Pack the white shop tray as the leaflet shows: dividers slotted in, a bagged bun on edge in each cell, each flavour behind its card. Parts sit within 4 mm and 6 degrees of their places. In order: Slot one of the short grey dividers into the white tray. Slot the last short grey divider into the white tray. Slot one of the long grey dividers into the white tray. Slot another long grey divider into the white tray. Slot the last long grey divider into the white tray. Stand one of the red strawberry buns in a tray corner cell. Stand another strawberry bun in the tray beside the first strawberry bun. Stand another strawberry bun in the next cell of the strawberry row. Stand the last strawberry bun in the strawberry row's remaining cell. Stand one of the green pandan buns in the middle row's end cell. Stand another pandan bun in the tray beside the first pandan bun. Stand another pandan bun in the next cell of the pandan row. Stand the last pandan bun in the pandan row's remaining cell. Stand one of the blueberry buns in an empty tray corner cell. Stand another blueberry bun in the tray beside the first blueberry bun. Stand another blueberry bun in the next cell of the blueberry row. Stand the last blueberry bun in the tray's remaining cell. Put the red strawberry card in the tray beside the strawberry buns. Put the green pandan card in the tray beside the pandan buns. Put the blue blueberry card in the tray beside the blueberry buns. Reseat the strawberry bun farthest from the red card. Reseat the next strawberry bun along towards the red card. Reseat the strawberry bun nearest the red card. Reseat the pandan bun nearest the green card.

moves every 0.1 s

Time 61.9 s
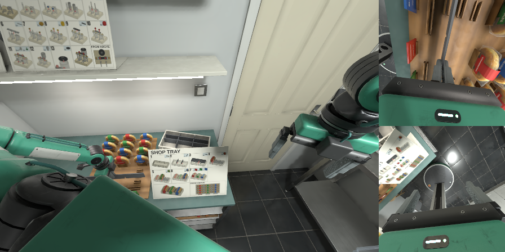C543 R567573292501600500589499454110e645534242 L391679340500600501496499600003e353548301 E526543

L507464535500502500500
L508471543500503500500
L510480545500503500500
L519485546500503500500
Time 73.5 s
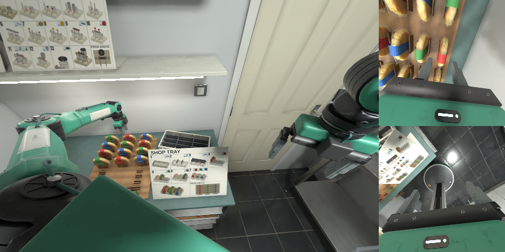C543 R567574291501600500589499454110e645534241 L387669417501600500496500600044e374580329 E526543

hold
hold
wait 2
L502498498
hold
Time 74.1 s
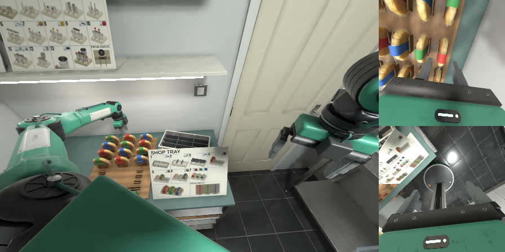C543 R567574291501600500589499454110e645534241 L387669417501600501496499600044e374580329 E526543

hold
hold
L500509500500499500497
L501520500
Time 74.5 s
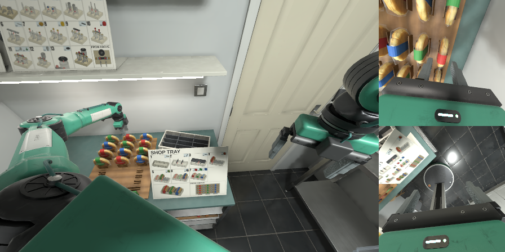C543 R567574291501600500589499454110e645534242 L387670417501600500495500600043e375581330 E526543

L502526500500500500497
L501525499
L501523499
L500518498
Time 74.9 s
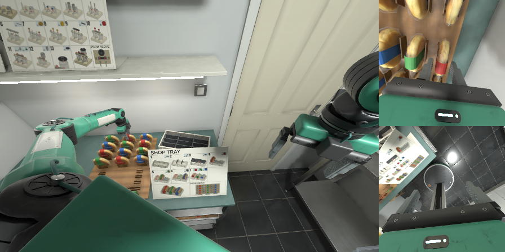C543 R567574291501600500589499454110e645534241 L387683417501600500495500600040e379587332 E526543

L500510498
hold
hold
L500498498500500500475
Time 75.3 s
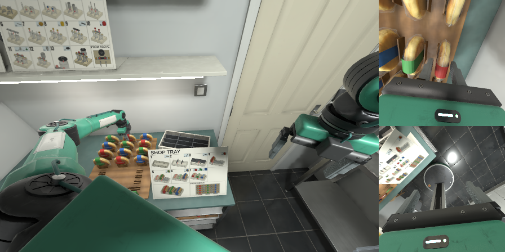C543 R567574291501600500589499454110e645534241 L387685417501600500495500600040e380589332 E526543

hold
hold
hold
L501496499
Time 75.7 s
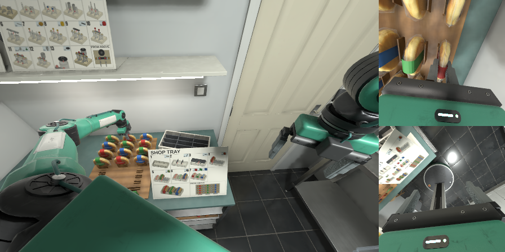C543 R567574291501600500589499454110e645534241 L387685417501600500495500600017e380589332 E526543

L501488499
L501478498
L501471498
L503467499
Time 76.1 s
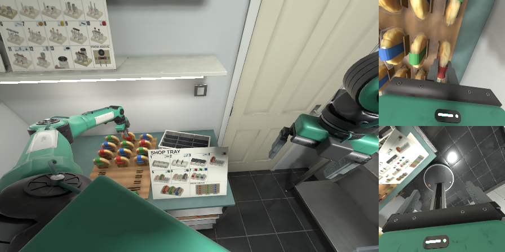C543 R567574291501600500589499454110e645534241 L388676417501600500495500600017e377585331 E526543

L512462502500501500500
L523460505500502500500
L534464506500503500500
L541470507500504500500e510494513
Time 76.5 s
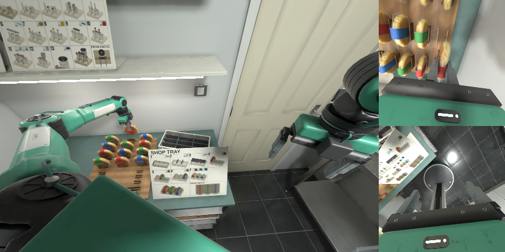C543 R567574291501600500589499454110e645534242 L399660420501600501499499600017e375580331 E526543

L547478508499504500500
L550484508499505500500
L551491507500505500500
L552495507500505500500
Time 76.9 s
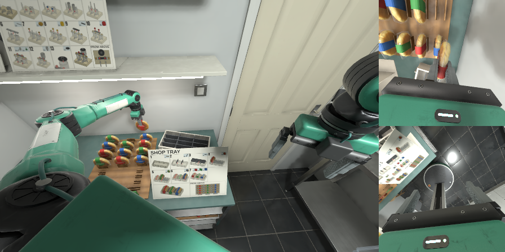C543 R567574291501600500589499454110e644534241 L420654423500600500506500600017e382580337 E526543

L553497507500505500500
L553500507500505500500
L552502506500505500500
L553503506500504500500e535507518
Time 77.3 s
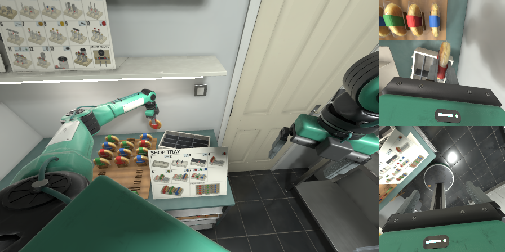C543 R567574291501600500589499454110e644534241 L443655426500600499513501599017e395585345 E526543

L551506506500504500500e538507519
L551508506501505500500e540509517
L546514505501505500500e540512514
L538518505500504500500e539511511
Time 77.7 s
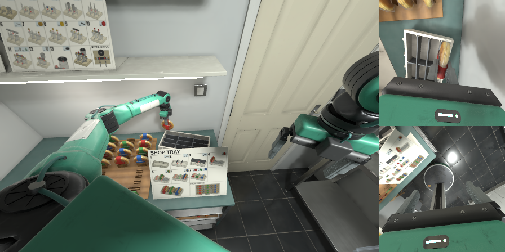C543 R566574291501600500589499454110e644534242 L464661429500600499520501598017e411588351 E526543

L525519502
L513516500
L503510499
hold
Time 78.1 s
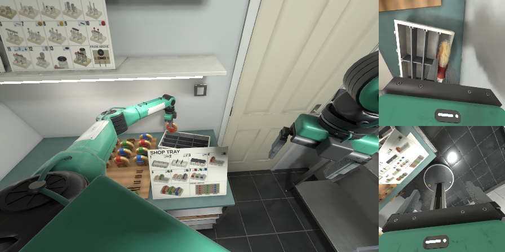C543 R566573291501600500589499454110e644534241 L469667429500600499521501598017e419591352 E526543

hold
hold
L501499498
hold
hold
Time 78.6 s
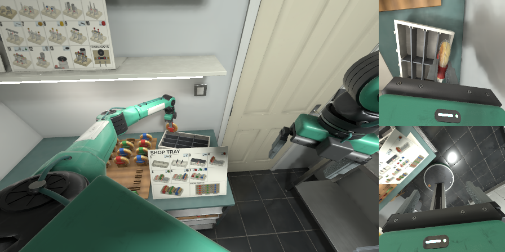C543 R566573291501600500589499454110e644534241 L469667429500600499521501598017e419592353 E526543

hold
hold
hold
hold
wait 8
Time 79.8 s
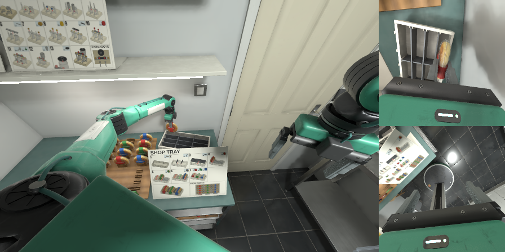C543 R566573291501600500589499454110e644534241 L469667429500600499521501598017e419592353 E526543

L500506498499501500500
L500514497498501499500
L500522497
L500526498500501500505
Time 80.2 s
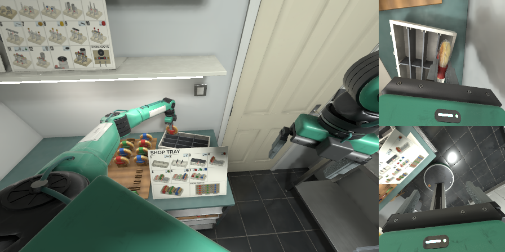C543 R566573291501600500589499454110e644534242 L469675429501600497522503597018e421594352 E526543

L500523498
L500517498
L500512498500499500497
L500507498
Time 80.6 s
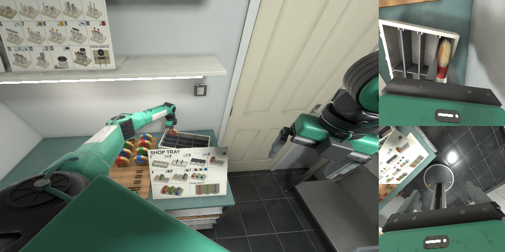C543 R566573291501600500589499454110e644534241 L469682429501600497522503598020e426598352 E526543

L500503498
hold
hold
L500498499501500500512
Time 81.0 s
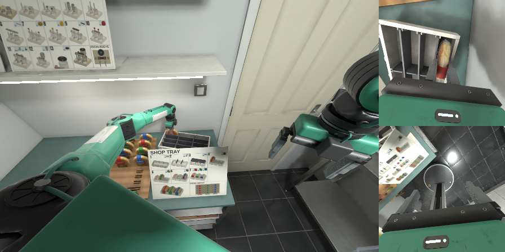C543 R566573291501600500589499454110e644534241 L469683429501600497522503598020e426599351 E526543

hold
hold
hold
L500497498
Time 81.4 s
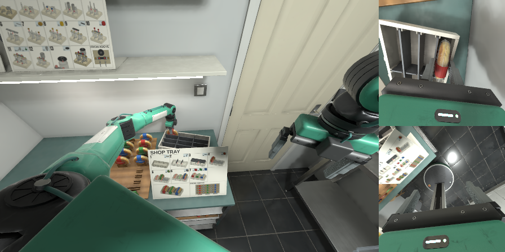C543 R566573291501600500589499454110e644534241 L469683429501600498522502598032e426599351 E526543

L500487498
L500476499
L498468498
L493465495500499500500e484484502
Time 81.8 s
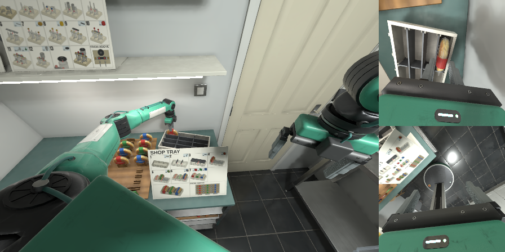C543 R566573291501600500589499454110e644534241 L468673428501600498522502598032e421596352 E526543

L481466488500497500500e470483497
L469469481500495500503e458485490
L460475475500494500500e452487484
L455480472500493500507e452487480
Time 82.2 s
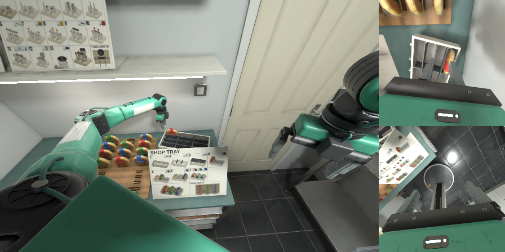C543 R566573291500600500589499454110e644534241 L454661421500600499515501599042e403588348 E526543

L453486471500493500500e454487476
L453492471501493500500e457487475
L452498471501492500500
L453503472500492500500
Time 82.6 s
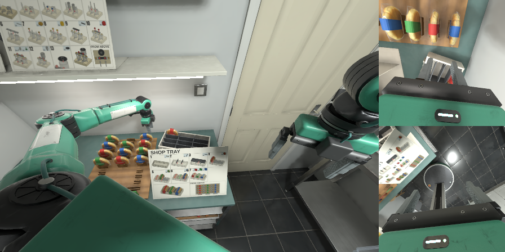C543 R567573291501600500589499454110e644534242 L433659410500600501503499600042e382582336 E526543

L459509475500494500500
L466516478500495500500
L478519486500496500500
L489518492
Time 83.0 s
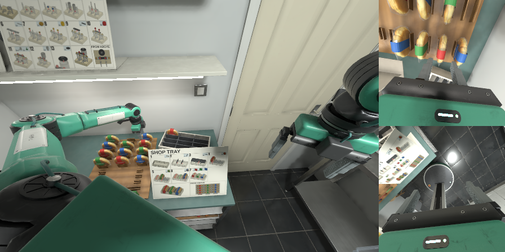C543 R567573292501600500589499454110e645534242 L420666403501600501496499600042e372579328 E526543

L497511496
hold
hold
hold
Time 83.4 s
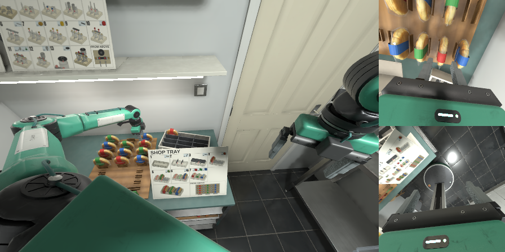C543 R567574291501600500589499454110e644534242 L420668402500600500496500600042e372579328 E526543

hold
L501510499
L501521500500500500497
L501526499
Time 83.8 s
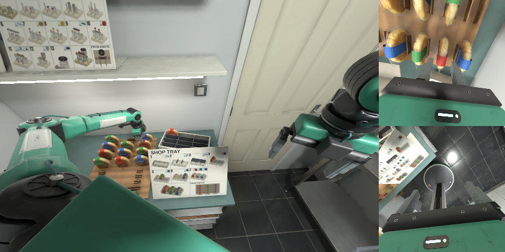C543 R567573291501600500589499454110e644534242 L420674403500600500496500600039e374581329 E526543

L501526499
L501523499
L500518499
L500510498
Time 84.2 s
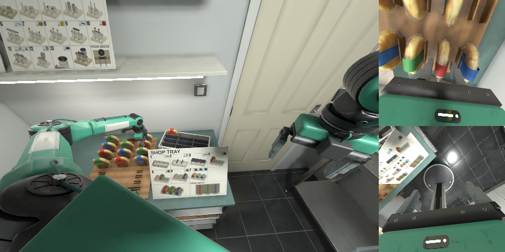C543 R567573291501600500589499454110e644534242 L420684402501600500496500600039e377586330 E526543

hold
hold
L501498499500500500476
hold
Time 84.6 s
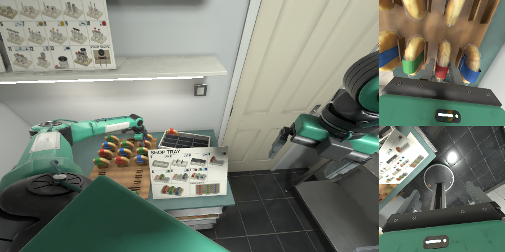C543 R567573291501600500589499454110e644534242 L420685402501600500496500600023e377587330 E526543

hold
hold
L500497499
L500488499
L500477499
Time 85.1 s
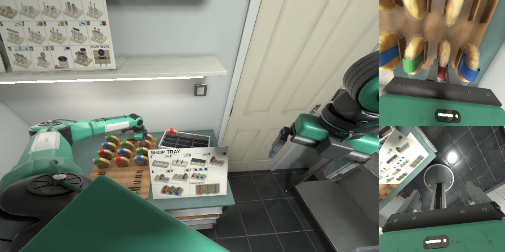C543 R567573291501600500589499454110e644534242 L420683402501600500496500600017e376586330 E526543

L501469499e494485499
L505465500
L515462504500502500500
L527461508500504500500
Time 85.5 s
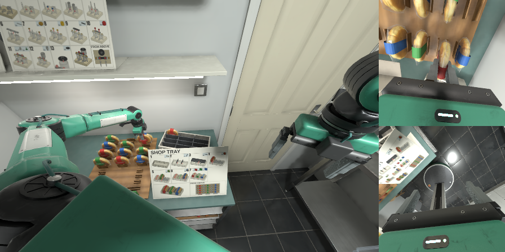C543 R567573291501600500589499454110e645534242 L423668404501600501497499600017e374580330 E526543

L536463512500506500500
L541467515500507500500
L544471516500507500500
L546474517500507500500
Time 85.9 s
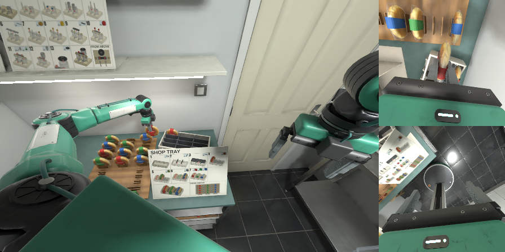C543 R567573291501600500589499454110e644534242 L440654410501600500507500600017e382581337 E526543

L547481517500507500500
L548490517500508500500e541506527
L545503516500507500500
L538513514500506500500
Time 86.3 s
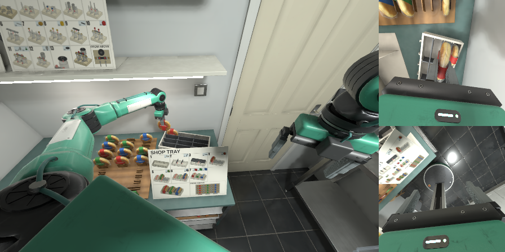C543 R567573291501600500589499454110e644534242 L458649416501600500517500599017e398584347 E526543

L524518508500504500500
L512517504501502500500
L504510500
L501503498
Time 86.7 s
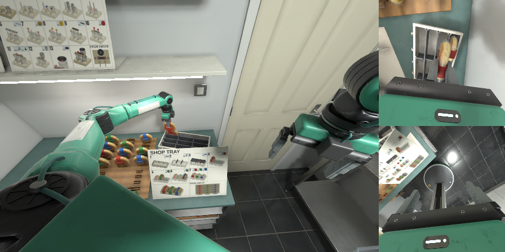C543 R566573291501600500589499454110e644534241 L467657420500600500522500598017e406588349 E526543

hold
hold
L501505497498501500500
L501513496497501501500
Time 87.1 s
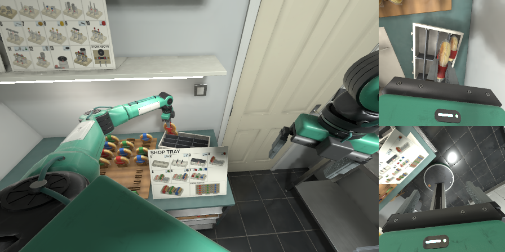C543 R566573291501600500589499454110e644534242 L467659420501600499522501597017e407589349 E526543

L500523497498500501500
L500529498
L500533498
L500532498500500500504
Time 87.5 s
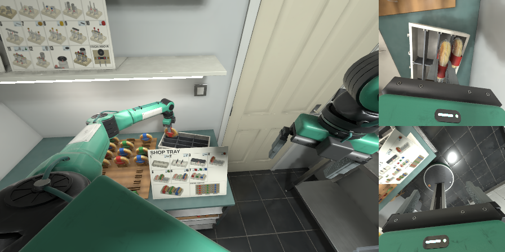C543 R566573291501600500589499454110e644534241 L467671419500600497522503597017e411594349 E526543

L500528498
L500521499
L500514498e509504501
L500509498
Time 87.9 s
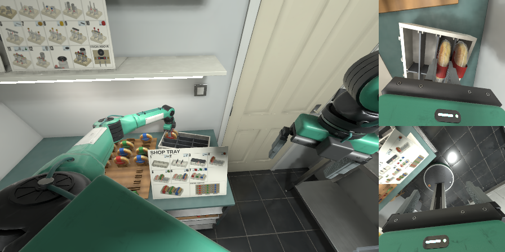C543 R566573291501600500589499454110e644534241 L467682419500600496522504597022e414598348 E526543

L500503499
hold
L500498499
L500498499501500500510
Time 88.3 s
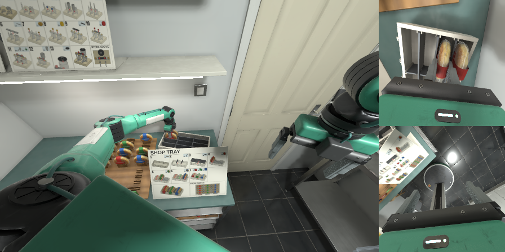C543 R566574291501600500589499454110e644534242 L467683419500600497522503597022e415599349 E526543

hold
L500499498500500500500
hold
L500497499
